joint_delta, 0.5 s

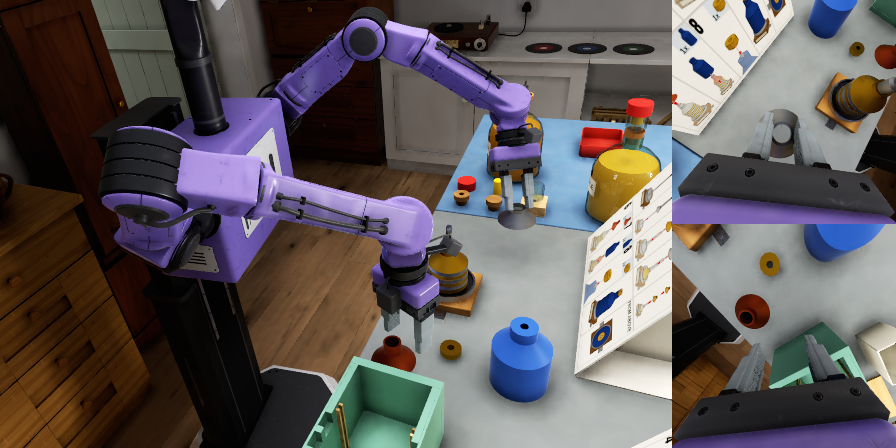R joints 151 33 24 113 113 69 -39, 464 -230 149, 0 0 -100, 84 -54 0, 57. L joints 133 2 -5 78 61 -65 95, 627 181 146, 16 -52 -84, -96 -29 -1, 31. Torso joints 695. Base. Camera 594 -819 768, -30 78 -55, 95 29 -11

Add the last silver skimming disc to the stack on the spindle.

R501500500501500499501500 L626464600552467347517469 B500500500
